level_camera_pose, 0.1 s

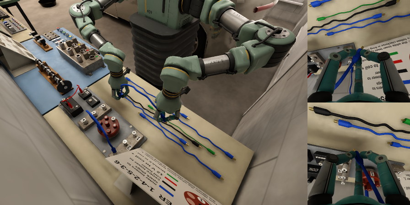R -174 618 505, -6 100 -6, 53 -2 -85, 12, tips 0 -17 146, 11 5 145, -11 7 146. L 52 511 305, -7 100 -3, 91 5 -41, 11, tips 0 12 145, 12 -8 146, -12 -7 146. Base. Camera 1535, 1 80 60, 100 -2 0
R456654376494600494553498415012t500500500i500500500m500500500 L513628326493600497591505459011t500500500i500500500m500500500 B500500500

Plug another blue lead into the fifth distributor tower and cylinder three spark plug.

R457649375497599484538487409000t500515492i480493487m522487486 L509630329485599496595513473013t499483490i468516474m530509481
